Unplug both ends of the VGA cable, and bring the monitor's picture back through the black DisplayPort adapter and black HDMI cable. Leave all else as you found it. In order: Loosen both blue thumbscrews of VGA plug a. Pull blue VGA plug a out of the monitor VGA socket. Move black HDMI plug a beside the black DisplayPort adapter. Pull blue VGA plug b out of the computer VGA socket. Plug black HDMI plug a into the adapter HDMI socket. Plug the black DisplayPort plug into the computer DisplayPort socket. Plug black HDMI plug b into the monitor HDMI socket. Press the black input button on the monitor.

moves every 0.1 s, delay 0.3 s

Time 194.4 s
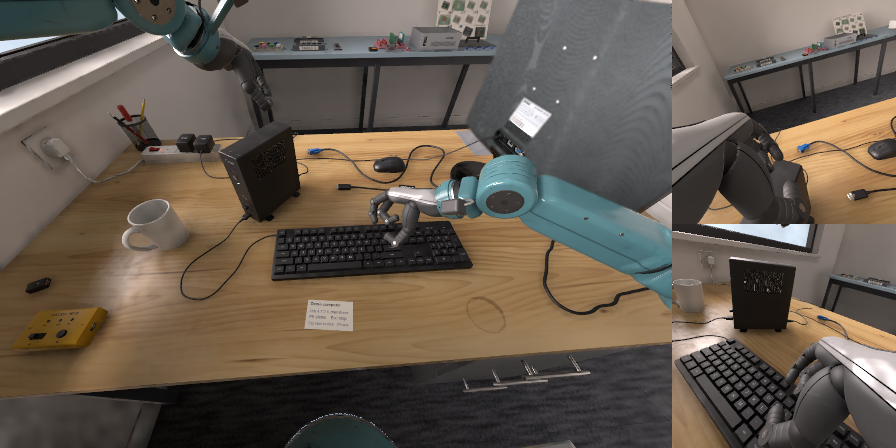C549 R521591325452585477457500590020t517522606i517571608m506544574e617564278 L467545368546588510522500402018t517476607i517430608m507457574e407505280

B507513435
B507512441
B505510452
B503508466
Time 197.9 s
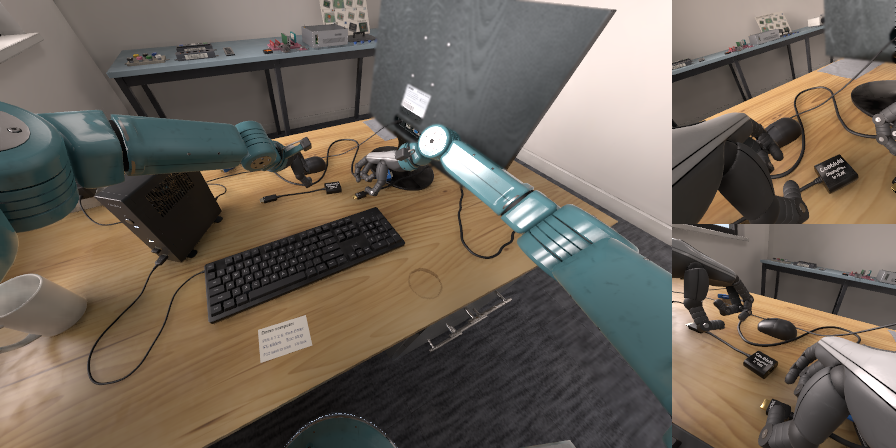C549 R516602374453585476456500590020t517522606i517571608m506544574e584567300 L480597378546588510522500402018t517476607i517430608m507457574e422531294

R501516501500503500500t500503500i501496499m500500498
R500519501t500501500i500499500m501500500
R499516500500502500500i500501500m500500501
R499514499
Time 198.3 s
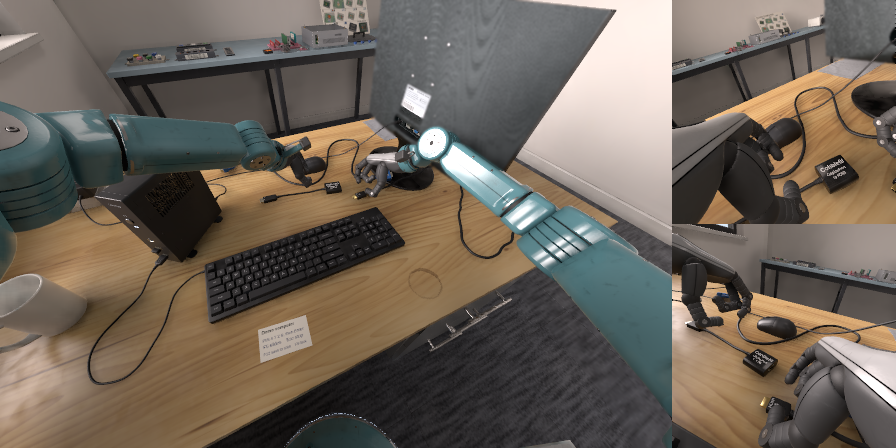C549 R517606374452585477457500590018t517523606i517569608m506544574e584569300 L480597378546588510522500402018t517476607i517430608m507457574e422531294

R499511499
R499507500
hold
hold
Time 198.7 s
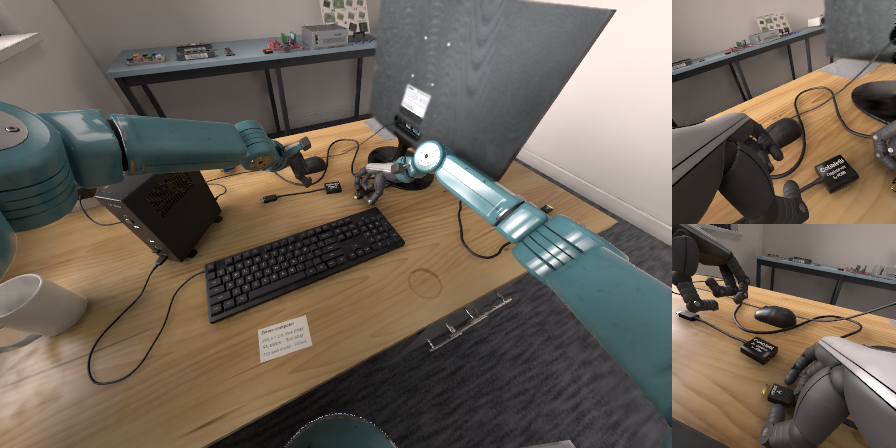C549 R516612374452585478459500591018t517524606i517570608m506544574e583572299 L480597378546588510522500402018t517476607i517430608m507457574e422531294

Rt500503500i500497500
Rt500505500i500495500
hold
Ri500495500
Rt500502500i500495500
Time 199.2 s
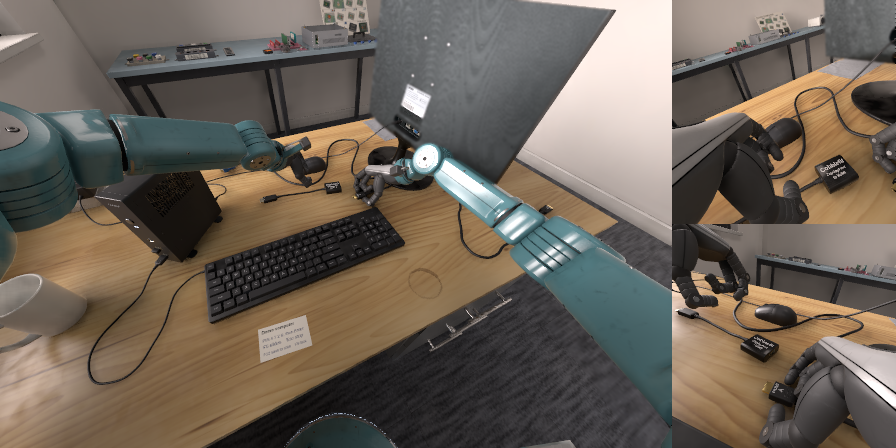C549 R516612374452585478459500591015t517526606i517568608m506543574e583572299 L480597378546588510522500402018t517476607i517430608m507457574e422531294

Ri500495500
Rt500502500i500500499
Ri500501500
Rt501507497i502491496m500500499
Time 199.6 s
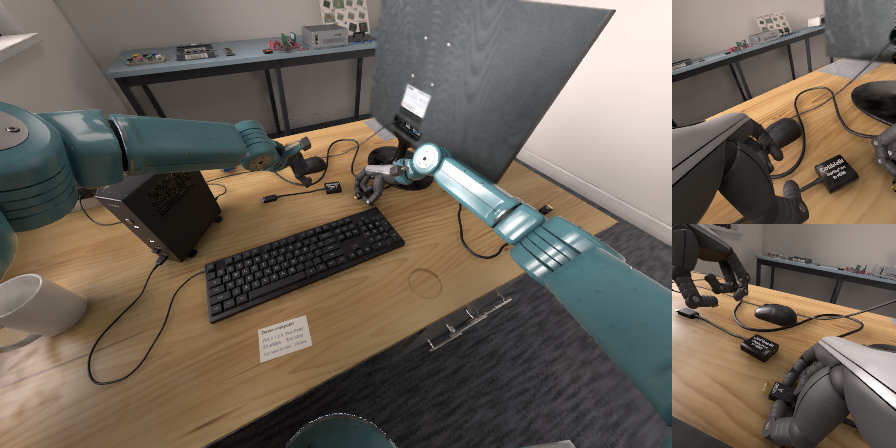C549 R516612374452585478459500591009t517529606i518563608m506543574e583572299 L480597378546588510522500402018t517476607i517430608m507457574e422531294

Rt502516492i504482491m500500497
Rt503523487i505477485
Rt502521489i504480488m500500497
Rt503523486i505478485m500500497
Rm500500497
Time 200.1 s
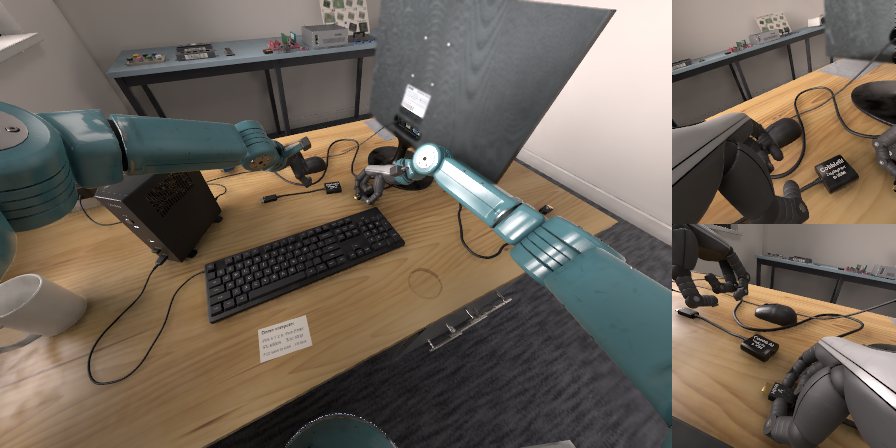C549 R516612374452585478459500591007t518530606i518561608m506543572e583572299 L480597378546588510522500402018t517476607i517430608m507457574e422531294

Rm500500497
R499500500t502522486m500500497 L501501501t500497500i500503500e499505500
R498494505500501500500 L505508502t500495500i501505500e502513502
R495487511500502500500t501521487i504479486m500500497 L510516504i501505500e508520503
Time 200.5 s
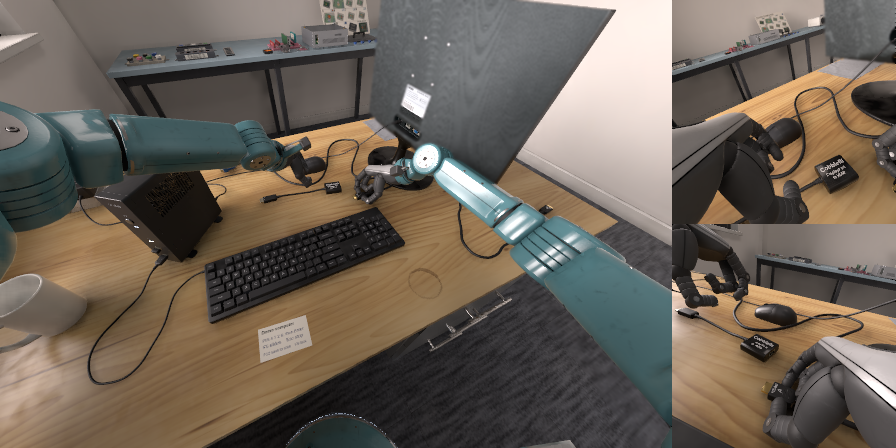C549 R516612374452585478459500591007t518531606i518562608m506544568e583572299 L480597378546588510522500402018t517476607i517430608m507457574e422531294

R490488517501507499500t500517490i503482489m500500497 L514520505i500505500
R485494520502511497500t500513492i503486491 L515521505t500498500i500504500
R485500520501512497500t499510494i501488493m500501498 L513518503t500498500
R488502517501511498500t500512493i500485491 L510514503t500497500
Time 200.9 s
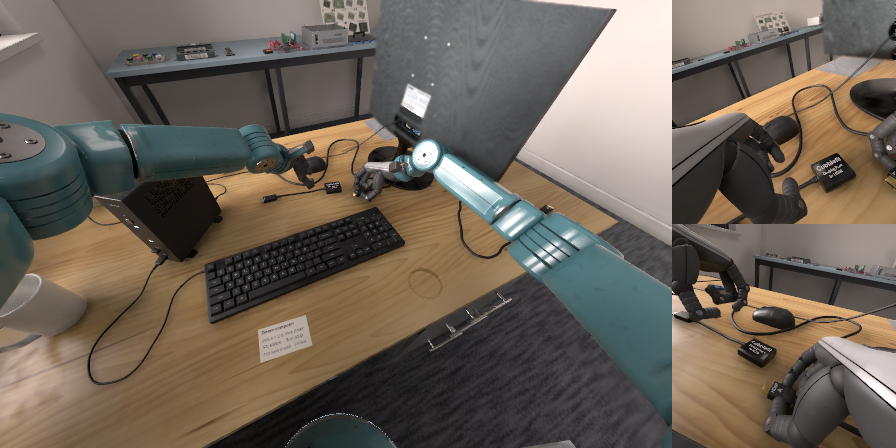C549 R515609377452585479461500592006t519531607i518562608m506544565e579569301 L483601379546588510522500402011t517472607i518435608m507457574e425538295

R493506510t500508495i499489493m500501499 L509511502t500500499
R497508504501502499500 L508509502t501498498i501504498m500500499
R499507501 L505505501t500499500i500501500m499500500
Lt500498499i500502499
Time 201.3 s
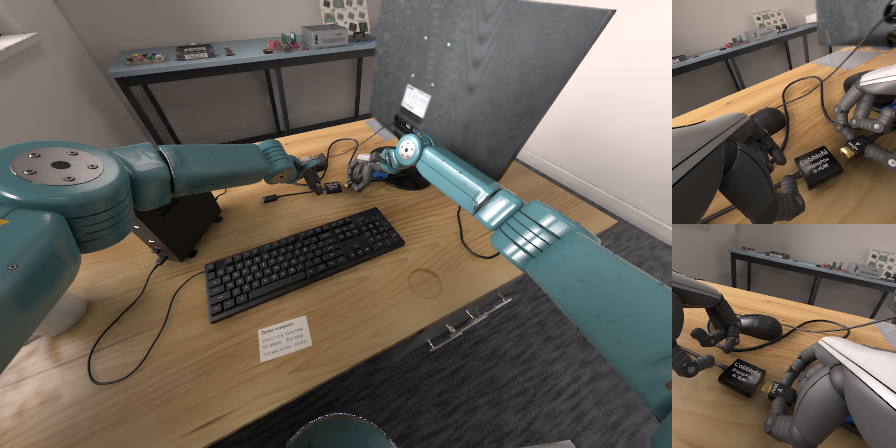C549 R509609385452587488476500597007t518532606i518562608m506545562e572567303 L488609381546588510522500402006t517469607i518438608m507457574e431543296

L500500500t500496499i500503499m500500497
hold
Lt500501501i500498501m500500501
Lm500500502
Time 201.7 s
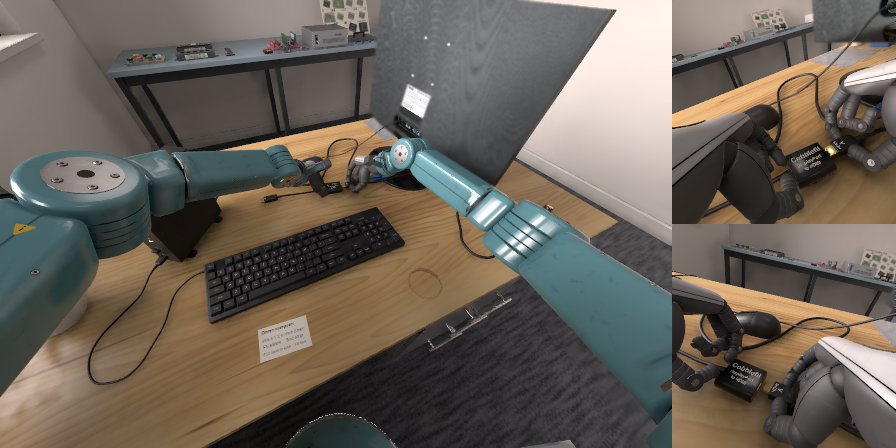C549 R509611386453587489477499597007t518531606i518562608m506545562e571568303 L490610381546588510522500402004t518467606i518440607m506457574e433544296

Lm500500502
Lm500500501
R500501499500499501500 L501500500
R499501499501497501500 L502501499
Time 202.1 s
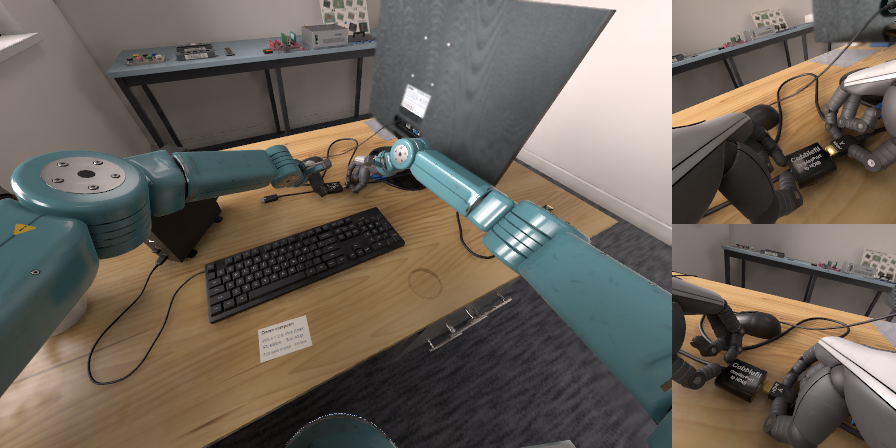C549 R509611386453587489477499597007t518531606i518562608m506545562e571568303 L490610381546588510522500402004t518467606i518439608m506457573e433545296

hold
hold
L500500500
hold
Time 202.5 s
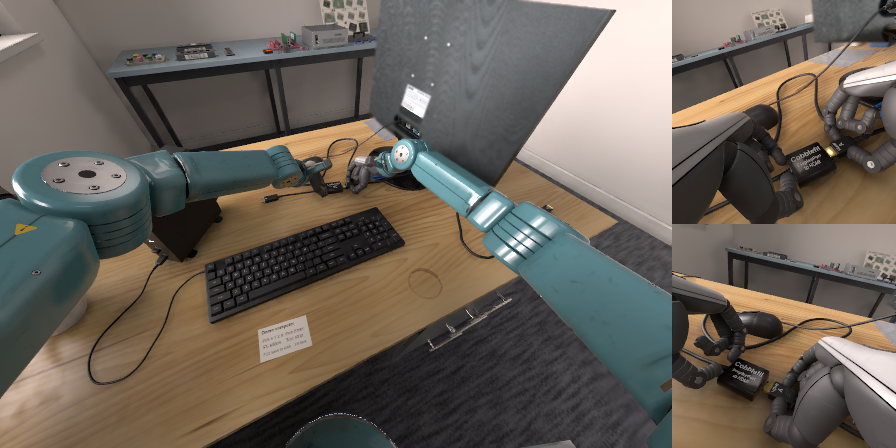C549 R508612385452587489474498597007t518531606i518562608m506545562e571568303 L490611381546588510522500402004t518467606i518439608m506457574e433545296

hold
R499500499500499500500 L500499499
L501499499500499500500
hold
hold
